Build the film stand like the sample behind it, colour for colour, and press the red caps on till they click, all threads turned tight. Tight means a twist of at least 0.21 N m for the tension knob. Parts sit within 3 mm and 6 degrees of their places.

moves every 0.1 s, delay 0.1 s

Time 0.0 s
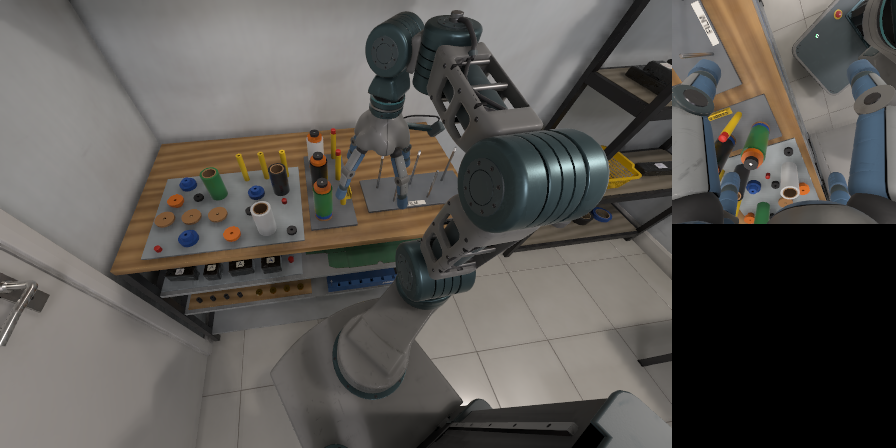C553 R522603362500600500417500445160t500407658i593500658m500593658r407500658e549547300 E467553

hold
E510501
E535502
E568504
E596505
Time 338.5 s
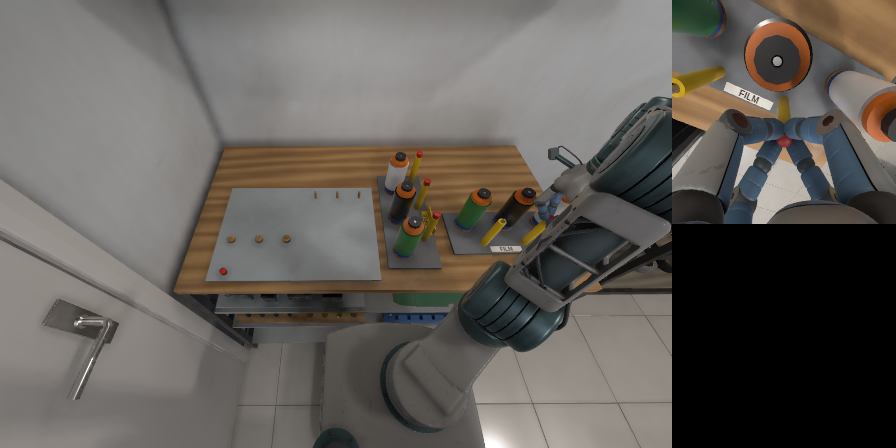C555 R639636353501600500595499470011t500488656i513500656m500517656r484500656e591550304 E502555

R500498500
R500497500
hold
hold
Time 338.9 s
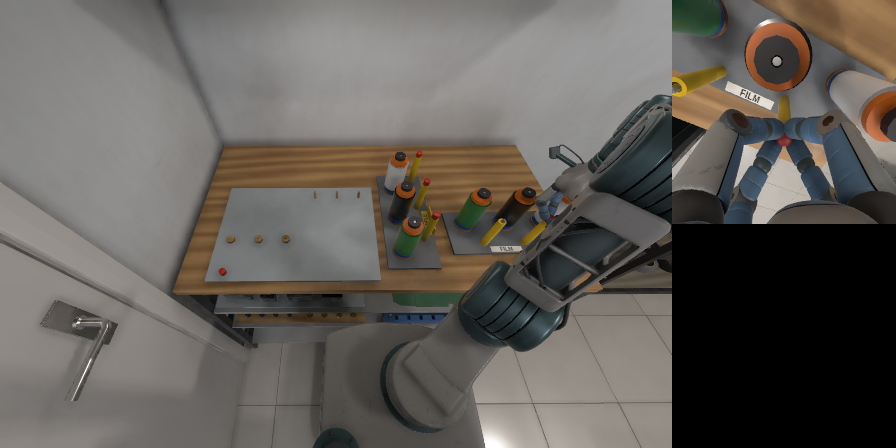C555 R639636353500600500595500470011t500487656i513500656m500517656r484500656e590550304 E502555

R500498500501501500500t500509495i486500492m500485492r514500492
R500498500500502500500t500500499i500500499m500500499r500500499
R500497500500502500500t500498500i502500500m500502500r498500500
R500496500t500496500i504500500m500504500r496500500
R498489499500499500500t500488500i512500500m500510500r490500500
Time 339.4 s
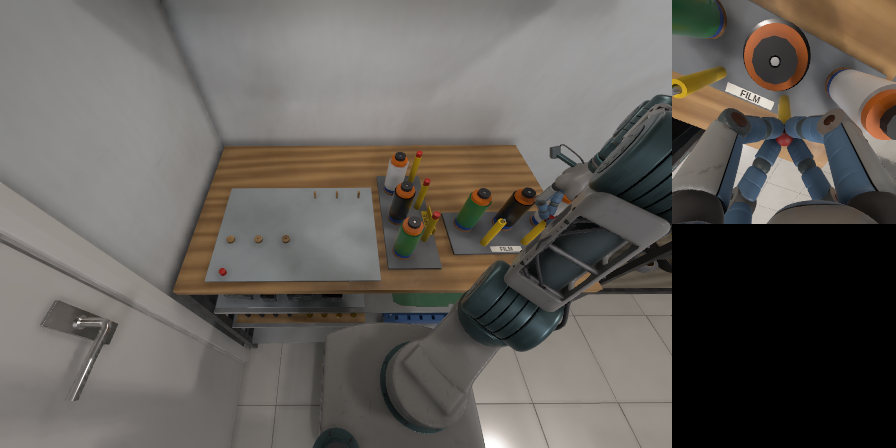C555 R639636353500600500595500468014t500486656i515500657m500519657r482500657e590550304 E502555

R494482499500497500500t500485501i514500500m500512500r487500500
R484476498500497500500t500489501m500507500r492500500
R473474497500497500500t500495501i506500501m500503501r497500501
R460481495500496500500
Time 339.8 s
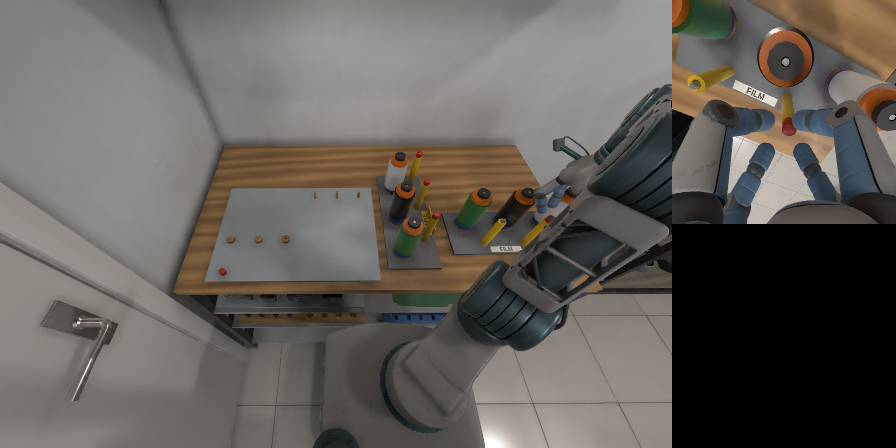C555 R636629353500600500596500471038t500472657i527500657m500529657r471500657e587548301 E502555

R450490495500495500500
R445496494499495501500e470496477
R444498494499495501500e473499476
R445498494500495501500
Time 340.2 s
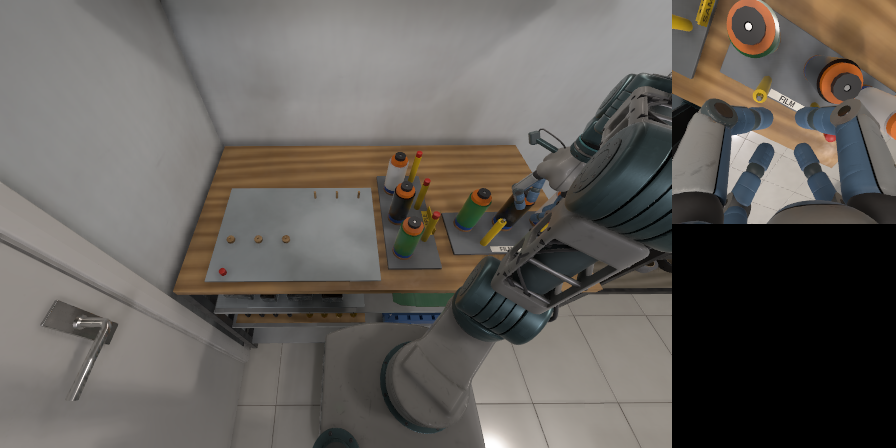C555 R616623350501600500597499477040t500471657i529500658m500530658r471500658e574546293 E502555

R445498494500495501500
R444498494499495501500
R444499494499495501500
R445498494500495501500
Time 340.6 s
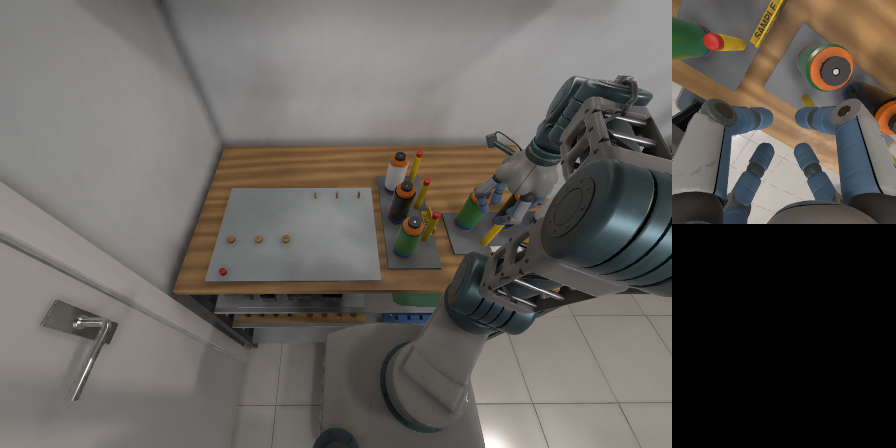C555 R596622348501600501599499483040t500471657i529500658m500530658r471500658e563547282 E502555

R445498493500495501500
R444498494499495501500e493508483
R444499494499495501500
R445499494499495501500
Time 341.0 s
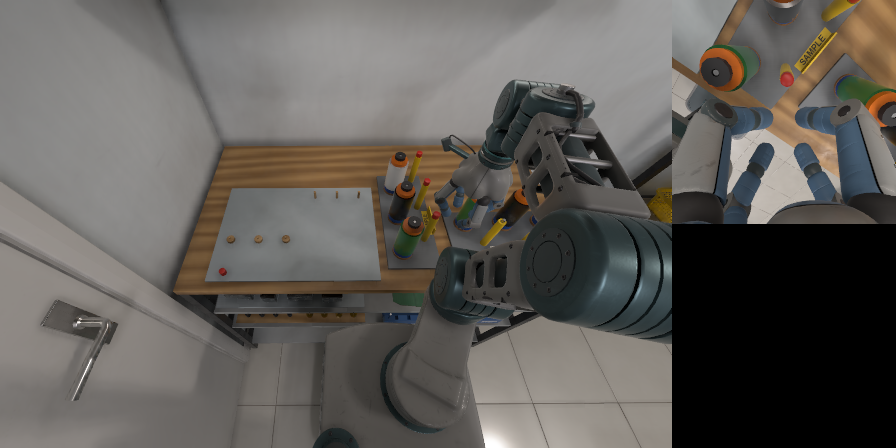C555 R573621345501600501600500491040t500471657i529500658m500530658r471500658e558551273 E502555

R444498494500495501500
R444499495500495500500
R445501494499495500500
R445505494499495501500
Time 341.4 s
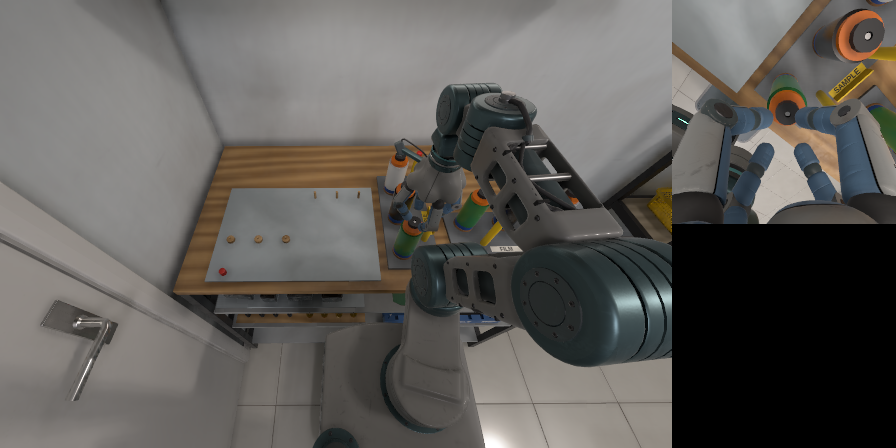C555 R549621342500600501600500498040t500471657i529500658m500530658r471500658e556554270 E502555

R445509494500495501500
R446512495500495501500e493497512
R447514494500495501500e491494516
R447515495500495501500e486492518
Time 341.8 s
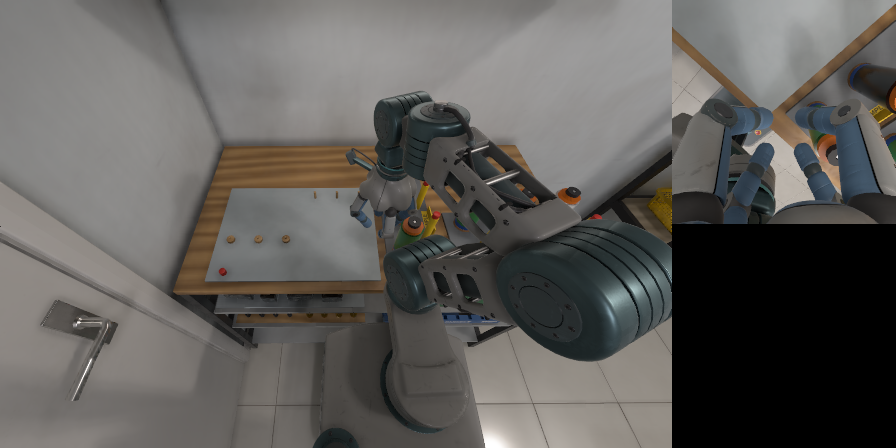C555 R524624339501600500600499506040t500471657i529500658m500530658r471500658e554554274 E502555

R446515494500495501500
R446515494500495501500
R447514495500496501500
R447515495500496501500
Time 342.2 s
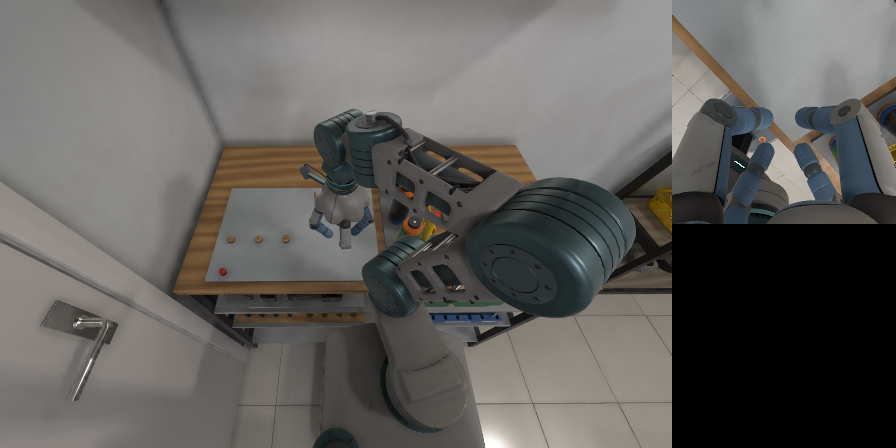C555 R501631336501600500599499513040t500471657i529500658m500530658r471500658e546551282 E502555

R446515495500495501500
R446515494500495501500
R446515495500495501500
R446515495500495501500
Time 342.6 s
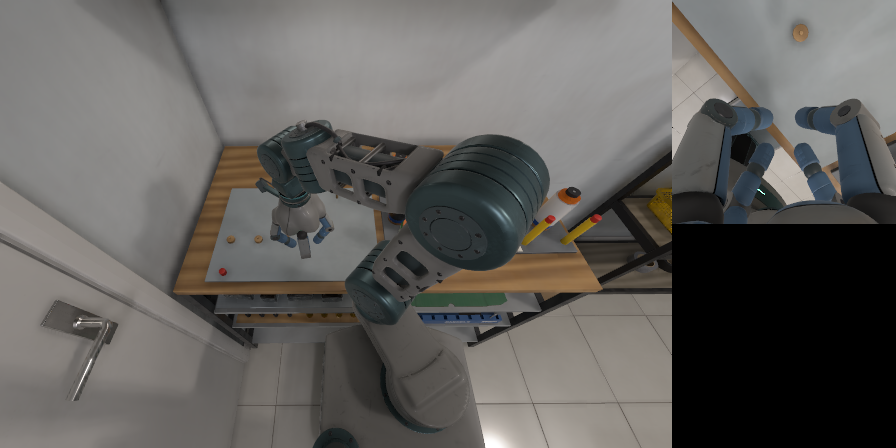C555 R479637333501600500598499520040t500471657i529500658m500530658r471500658e531547291 E502555

R446515495501495501500
R446515495501495502500
R446515495500495502500
R447516496500495501500
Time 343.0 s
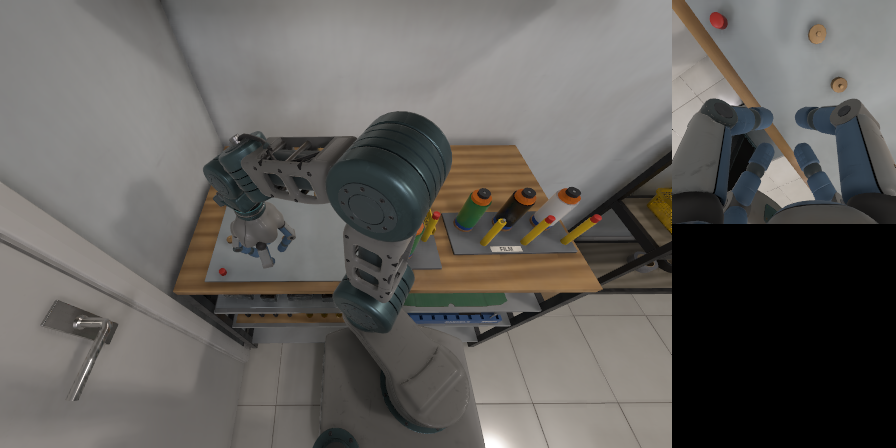C555 R459642330501600500596499526040t500471657i529500658m500530658r471500658e511546297 E502555

R447516496500496501500
R450514495500496501500
R455513496501496501500
R465510498501497501500
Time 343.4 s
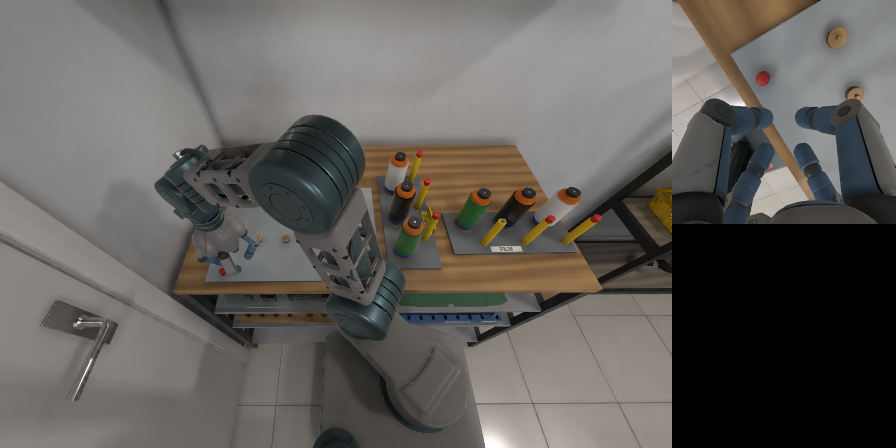C555 R437649328501600499595499533040t500471657i529500658m500530658r471500658e492550301 E502555

R475507499500498501500
R487504500
hold
hold
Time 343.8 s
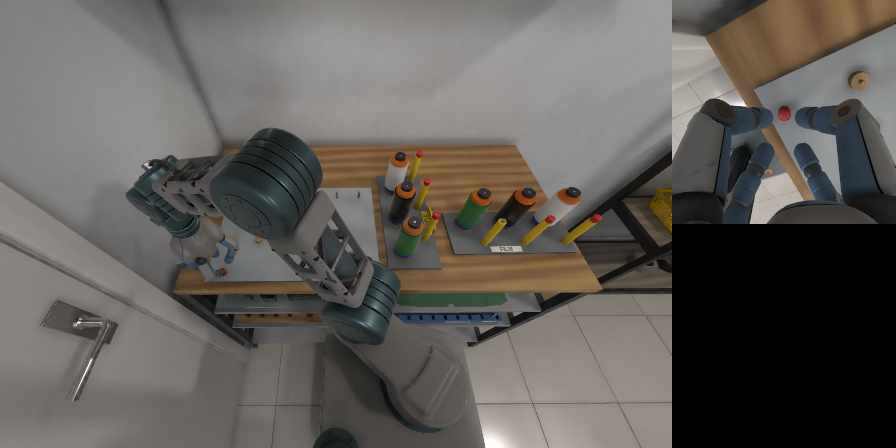C555 R423653326501600500593499537040t500471657i529500658m500530658r471500658e482554301 E502555

hold
hold
R500511500t500504501i494500500m500494500r505500500
R501521500
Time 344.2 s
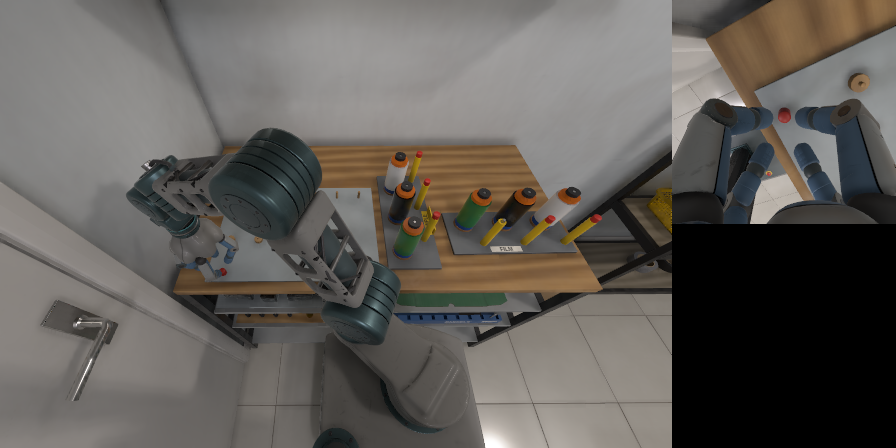C555 R423653326500600500593500536040t500471657i529500658m500530658r471500658e482554301 E502555

R500524501t500505500m500494500r505500500
R500520501t500506500i494500500m500494500r505500500
R501515500t500506500i494500500m500494500r505500500
R501509500t500506500i494500500m500494500r505500500
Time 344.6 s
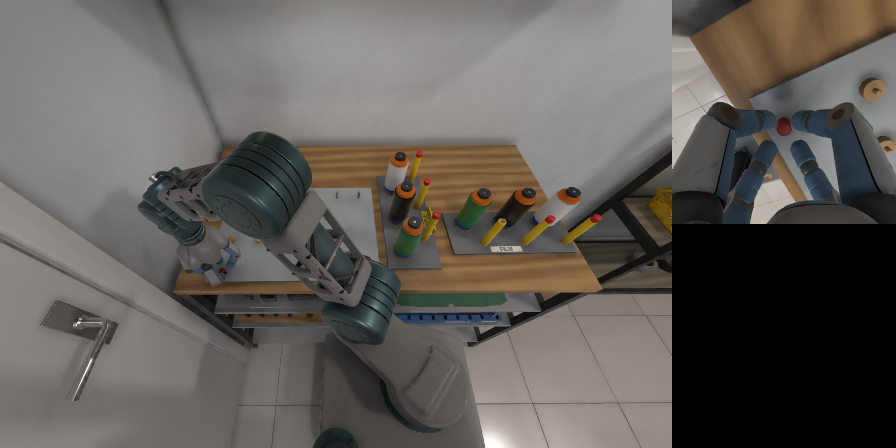C555 R423661327500600500593500536028t500476658i523500658m500523658r476500658e479557303 E502555

R500505500t500506500i494500500m500494500r506500500
Rt500506500i494500500m500494500r506500500
Rt500506500i494500500m500494500r506500500
Rt500502499i498500499m500497499r502500499
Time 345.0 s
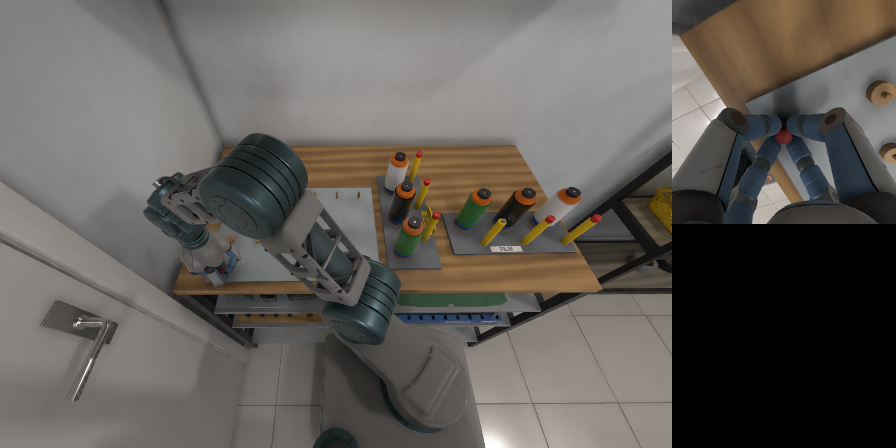C555 R423664327500600500593500536015t500483658i517500658m500517658r482500658e478558304 E502555

Rt500509495i487500493m500486492r512500493
Rt500516490i477500485m500476485r523500486
Rt500521487i470500480m500469479r529500481
R500497500t500520488m500470480
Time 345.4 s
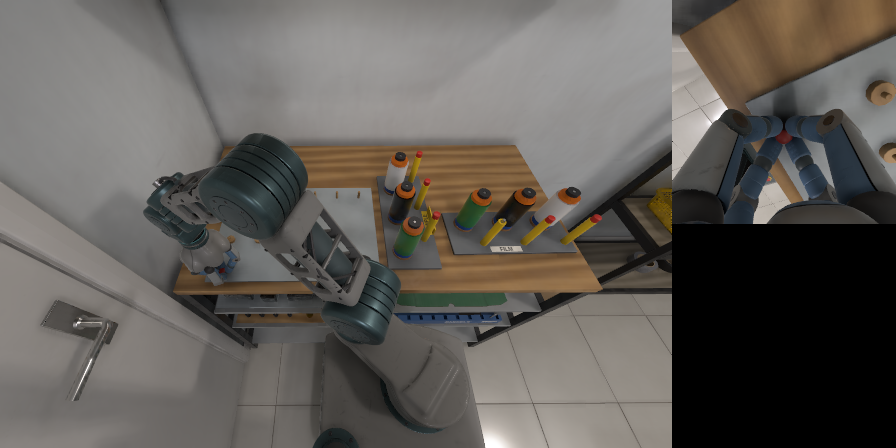C555 R423664327500600500593500536012t500485658i515500658m500516658r484500657e478558304 E502555

R501490500i472500481
R506480501t500519489
R513471502
R525469503500502500500
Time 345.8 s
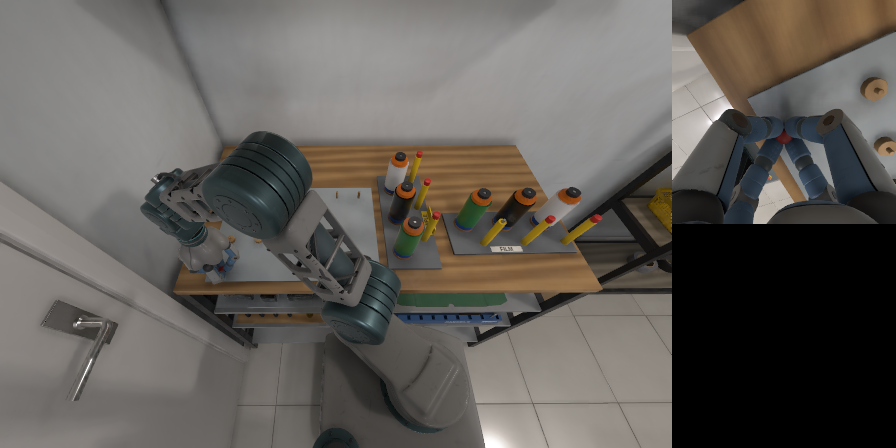C555 R424660327500600500593500536011t500486657i515500657m500515658r485500657e480556303 E502555

R539474505500504500500
R549480506500504500500e546485497
R553484507500504499500
R553485507500504499500
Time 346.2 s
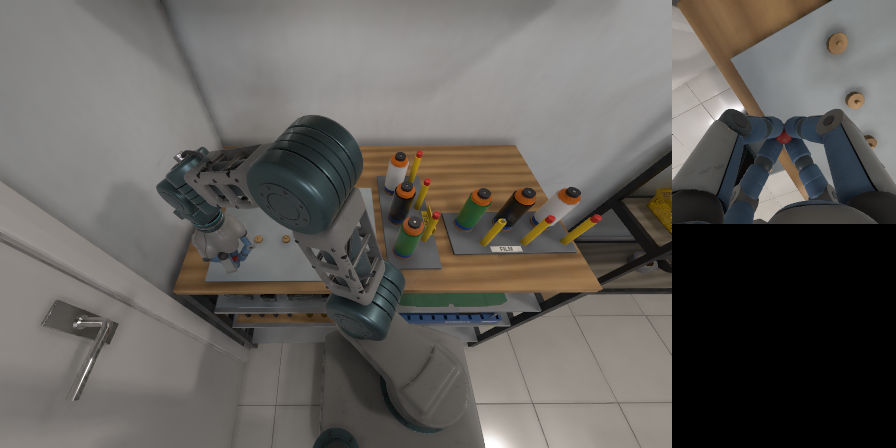C555 R436650328499600500594501533011t500486657i515500657m500515658r485500657e496549301 E502555

R553485506499504499500
R553485506499504499500
R554485507500505499500
R553485507500505499500
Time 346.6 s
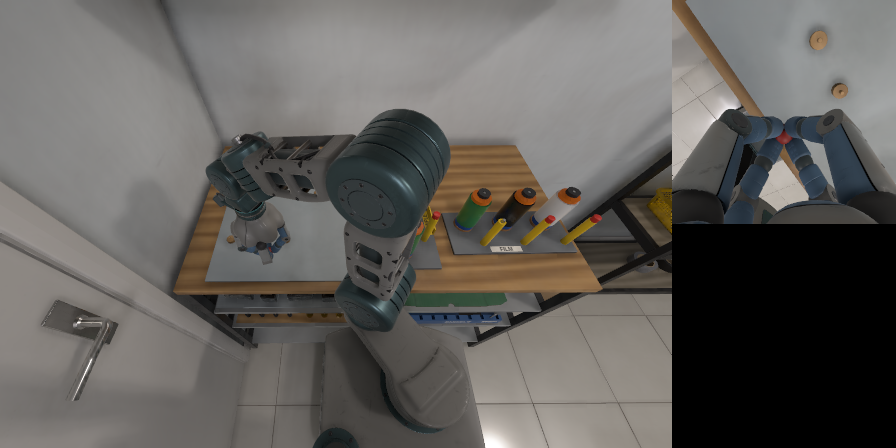C555 R458643331499600500596501528011t500486657i515500657m500515658r485500657e516546297 E502555

R553486506499504499500
R553486507499504499500
R553485507500504499500
R553485507500504499500
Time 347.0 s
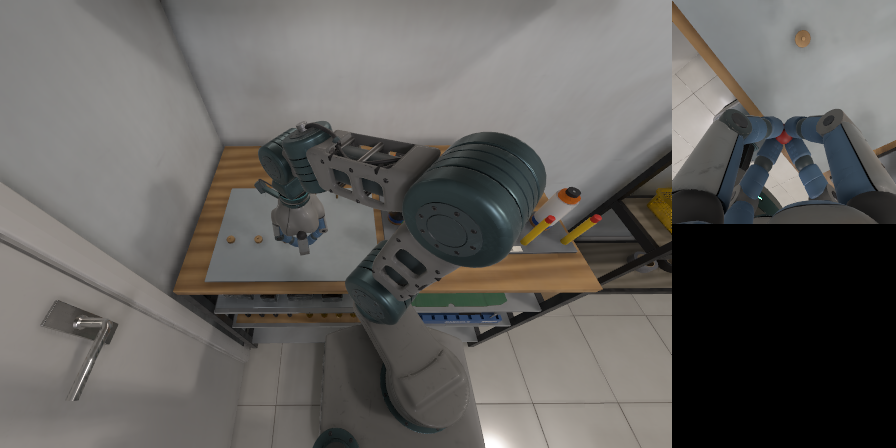C555 R483637335499600500598501521011t500486657i515500657m500515658r485500657e534547289 E502555

R553485506500504499500e532509482
R553485507499505499500
R554485507499505499500
R553485507500504499500
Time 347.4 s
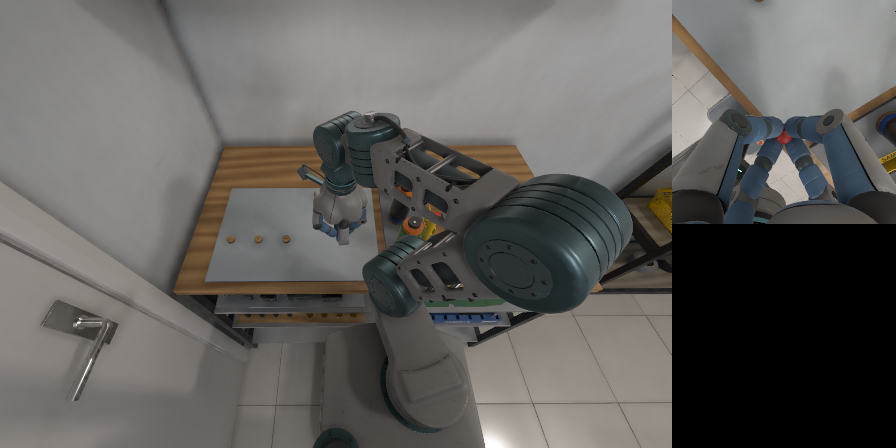C555 R505630338499600500599501515011t500486657i515500657m500515658r485500657e548551281 E502555

R553485507500504499500
R553485507500504499500
R553486508500504499500
R554488508500504499500
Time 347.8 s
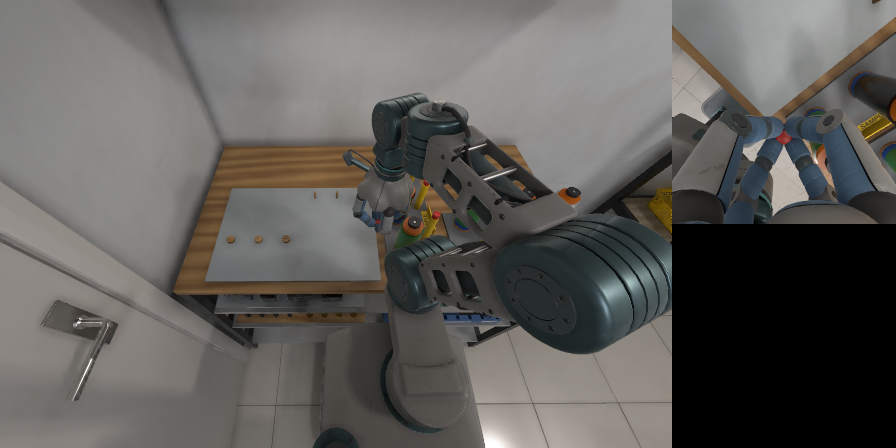C555 R528624340500600500600500508011t500486657i515500657m500515658r485500657e554554273 E502555

R555492507499505500500e506496499
R555497507499505500500
R555502507500504499500
R554505507500504499500t500518489i472501482m500470479r528501482
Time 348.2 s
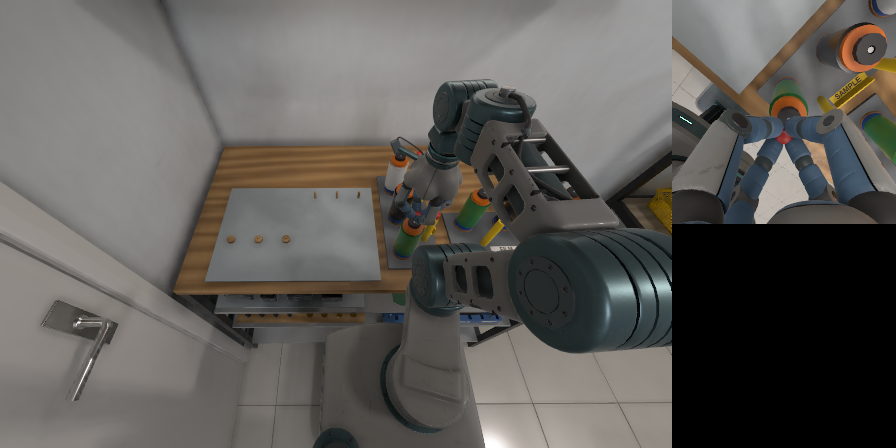C555 R551621344499600500600501502011t500486657i515500657m500515658r485500657e556553272 E502555

R554506507500505499500
R554508508500505499500
R554508508501504499500
R554508507501504499500
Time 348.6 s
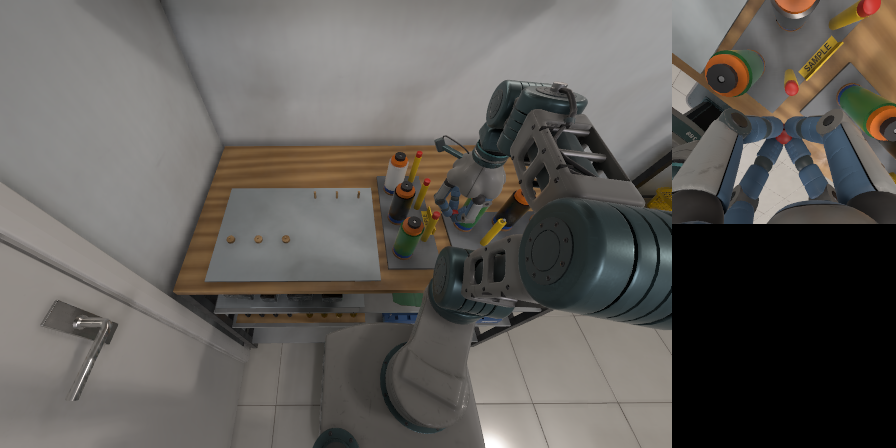C555 R573623347499600499600501495011t500485657i515500657m500515657r485500657e558549277 E502555

R555509507501505499500
R552510507500504499500
R547510507500504499500
R539510506
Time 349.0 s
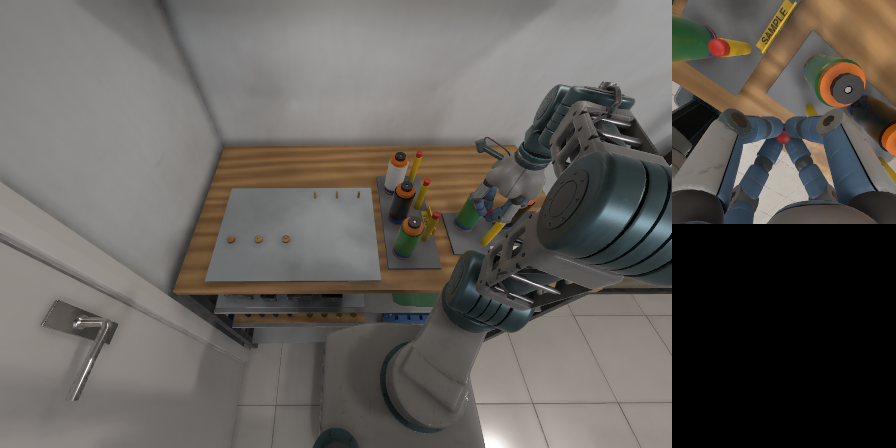C555 R596627350499600500599501489011t500485657i515500657m500515657r485500657e565546287 E502555

R529510504501502499500
R518507503501502499500
R507503502
hold
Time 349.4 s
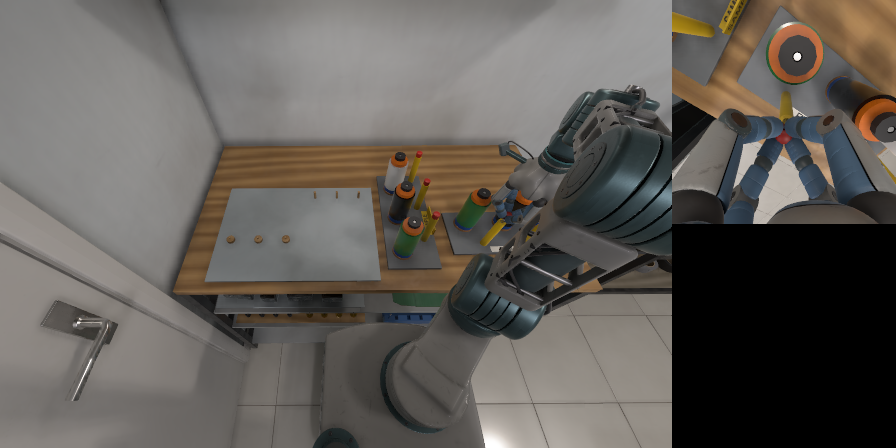C555 R609631351499600500599501486011t500485657i515500657m500515657r485500657e571546293 E502555

R500500500
hold
hold
R500503500
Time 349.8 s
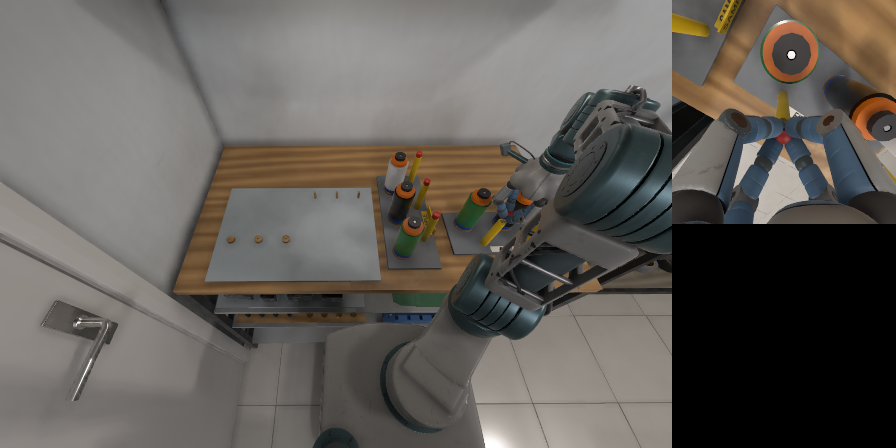C555 R610631352500600500599500485011t500485657i515500657m500515657r485500657e572546293 E502555

R499506500
R499510500
R500512500e506500502
R500509500
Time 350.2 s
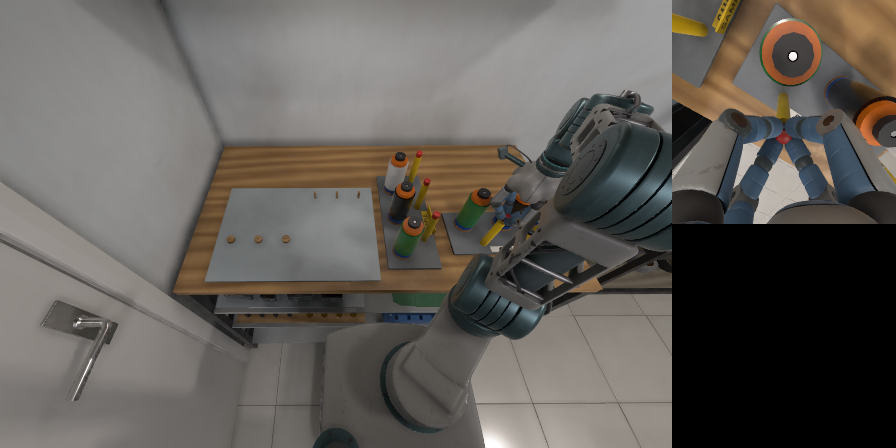C555 R609634352500600500599500485011t500485657i515500657m500515657r485500657e572546294 E502555

hold
hold
hold
R500505500
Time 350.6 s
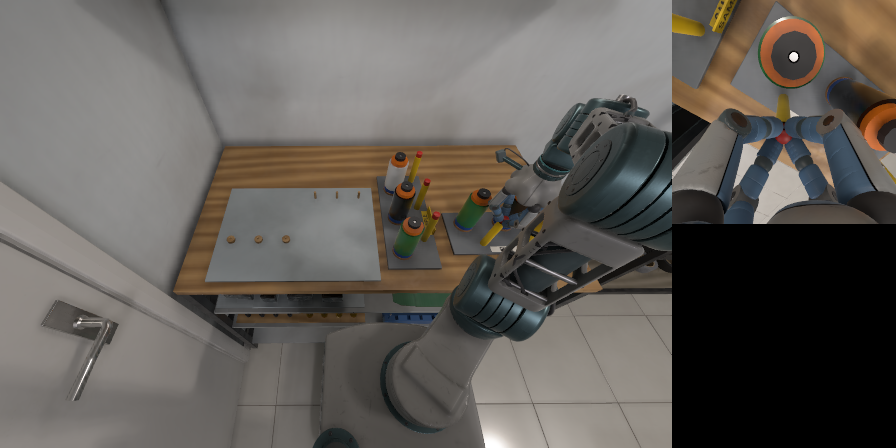C555 R609636352500600500599500485011t500485657i515500657m500515657r485500657e573546294 E502555

R500509500
R500513500
R500515500t500519489i472500481m500471481
R501515500
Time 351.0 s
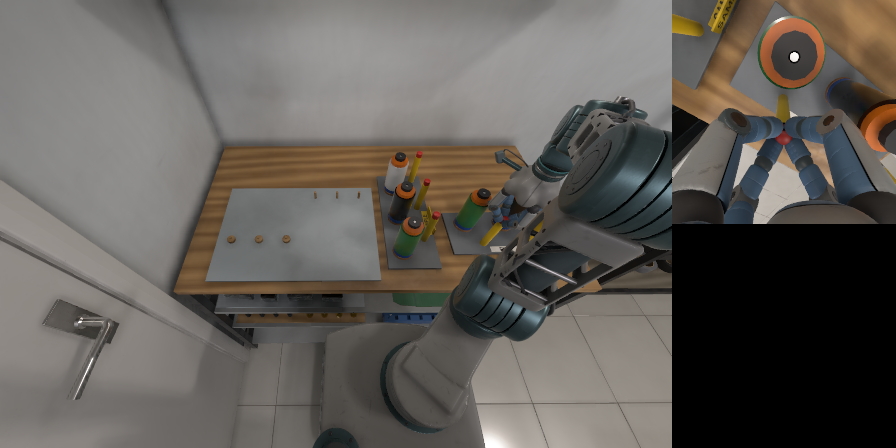C555 R610636352501600501599500485011t500485657i514500657m500515657r485500657e574546295 E502555

R501513500
R501508500
R501503500
R501500500
R501498500
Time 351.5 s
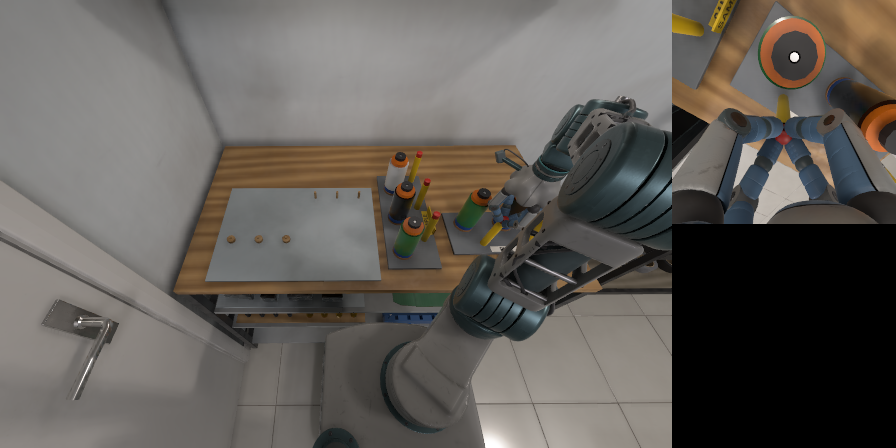C555 R610636352500600500599500485011t500485657i514500657m500515657r485500657e573546294 E502555

hold
hold
R501498500500501500500t500515492i478500487m500478487r522500487
R501498500500502500500t500505497i492500496m500492496r508500496
Rt500499500i501500500m500501500r499500500
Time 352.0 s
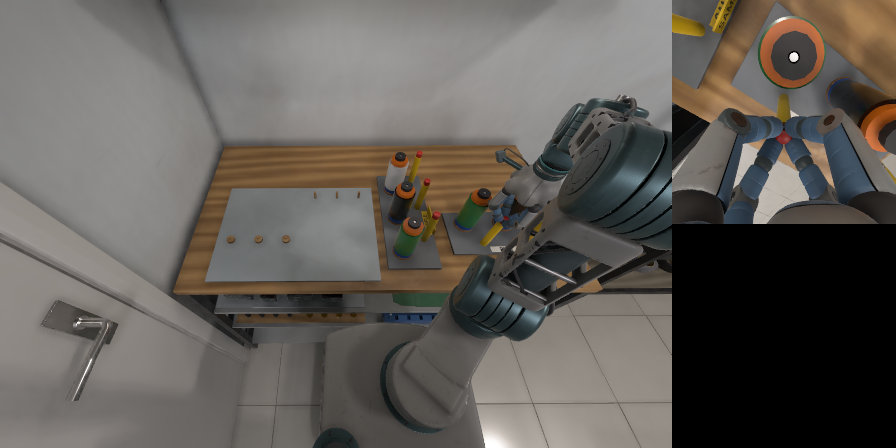C555 R609636352500600500599500485011t500485657i515500657m500515657r485500657e573546294 E502555

R500496500t500497500i503500500m500503500r497500500
R499489499t500496500i505500500m500505500r495500500
R495481498500498500500t500483499i517500499m500518499r483500499
R486474494t500483500i517500500m500517500r483500500
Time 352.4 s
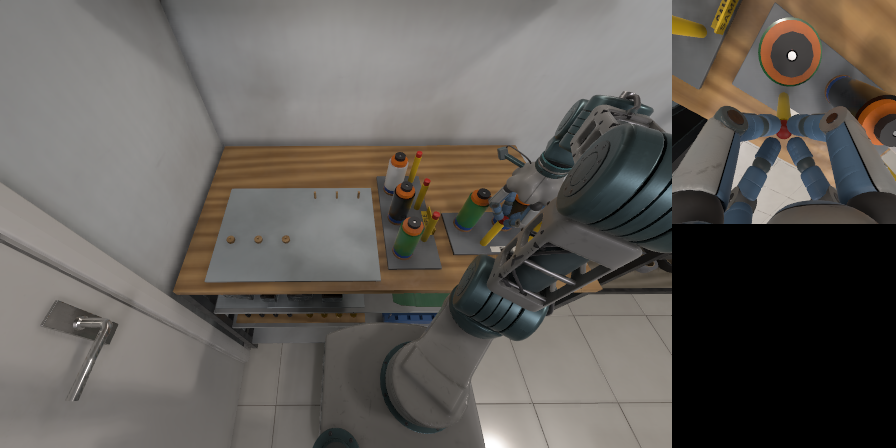C555 R609633351500600500599500484019t500481657i519500657m500519657r481500657e572546293 E502555

R476470489t500487500r487500500
R464474483
R455481478
R450485476
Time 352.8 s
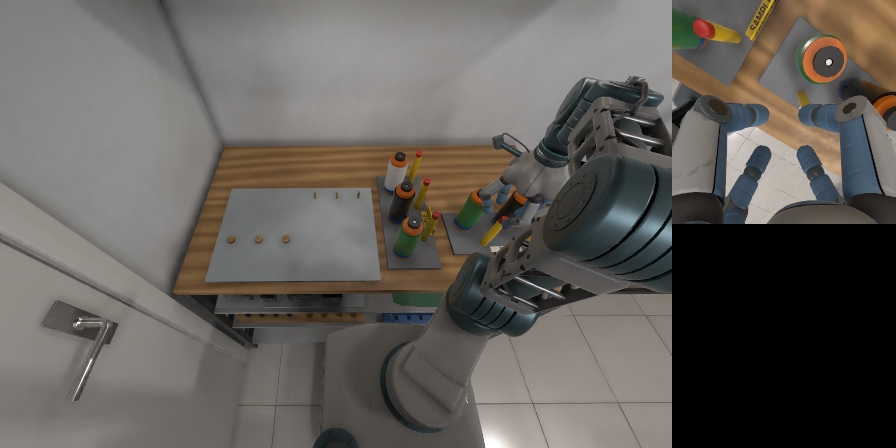C555 R597622346500600501599500486050t500465657i534500657m500534657r466500657e565547284 E502555

R450486476e481515463
R453488478
R458490480
R467492485
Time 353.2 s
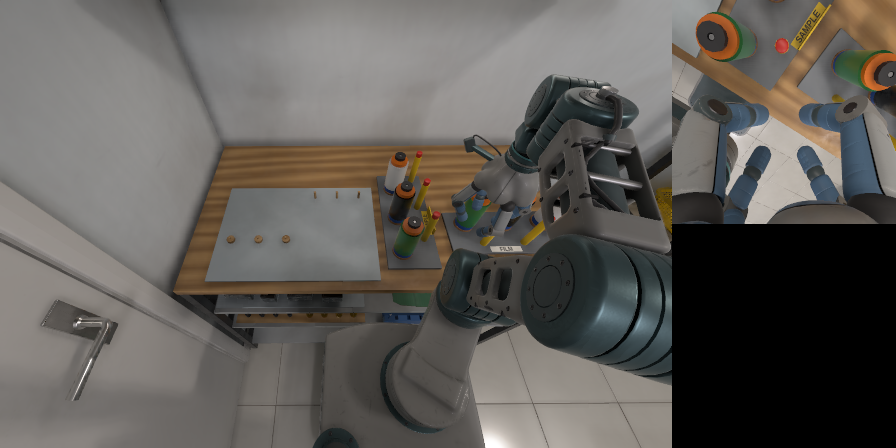C555 R577616336501600501599500485051t500465657i535500657m500535657r465500657e556553268 E502555

R476494489e501509487
R487497494e504504494
Re502501499
hold
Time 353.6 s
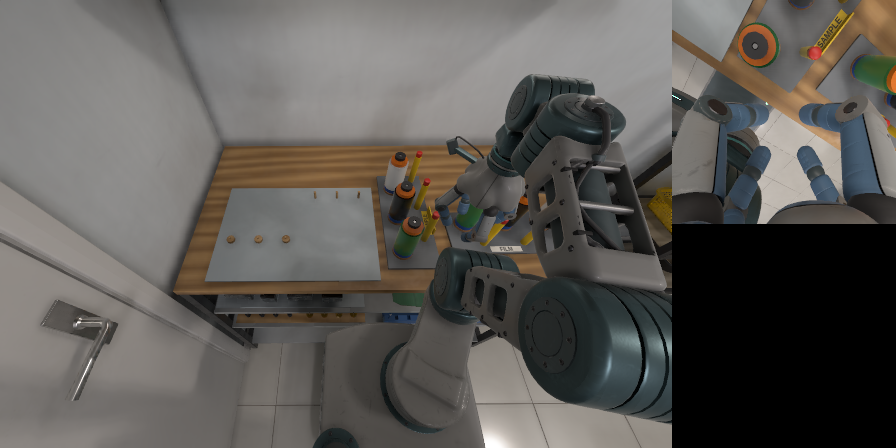C555 R569613332500600501599500485051t500465657i535500657m500535657r465500657e556557261 E502555

hold
hold
Re505500499
hold
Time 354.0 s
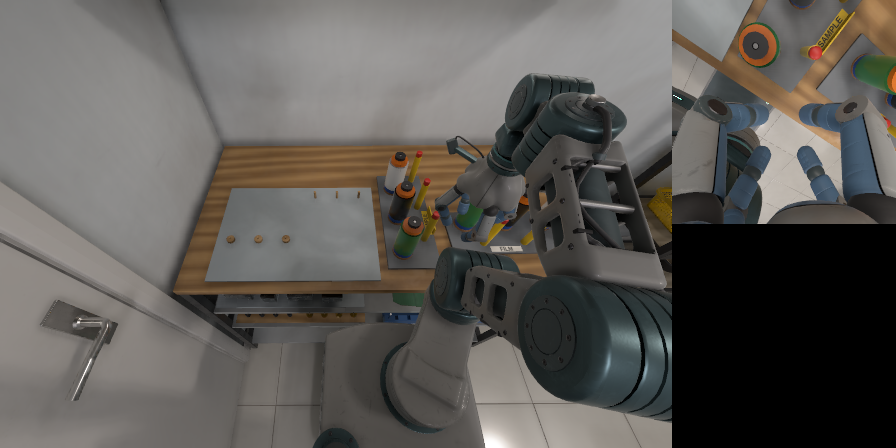C555 R569613332500600500599500485051t500465657i535500657m500535657r465500657e556557262 E502555

hold
hold
hold
hold
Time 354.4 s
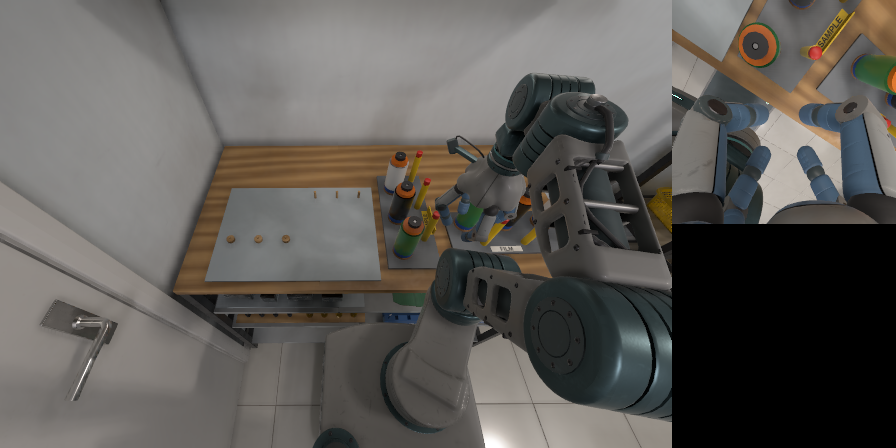C555 R569613332500600500599500485051t500465657i535500657m500535657r465500657e557557261 E502555

hold
hold
hold
hold
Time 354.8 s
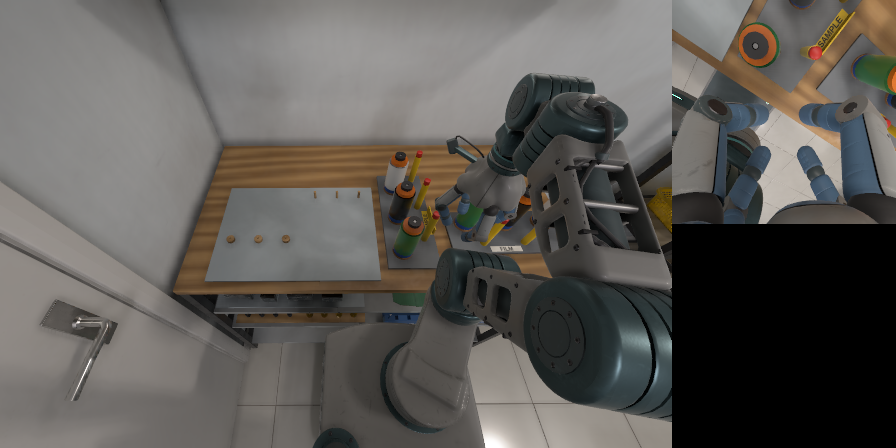C555 R569613332500600500599500485051t500465657i535500657m500535657r465500657e557557261 E502555

hold
hold
hold
hold
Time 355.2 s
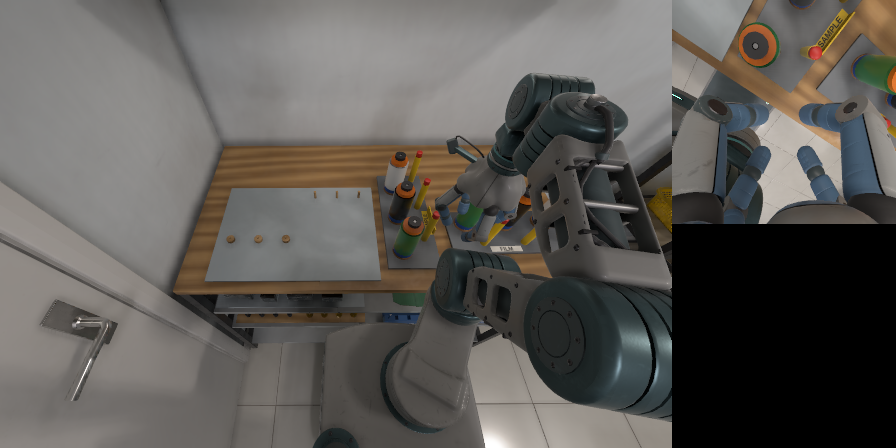C555 R569613332500600500599500485051t500465657i535500657m500535657r465500657e557557261 E502555

done
